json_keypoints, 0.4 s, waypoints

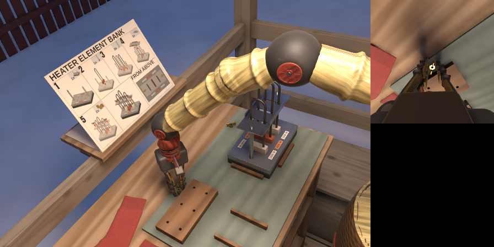R 707 -3 32, 1 0 -100, -72 -69 -1, 21. Camera 321 606 936, 35 -67 -66, -92 -37 -12
{"arm": {"points": [706.1, -3.0, 152.2, 721.8, 11.5, 32.4, 692.5, -16.6, 32.1]}}

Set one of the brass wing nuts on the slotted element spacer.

{"arm": {"points": [703.4, -0.4, 151.5, 719.2, 14.3, 31.8, 689.9, -13.8, 31.3]}}
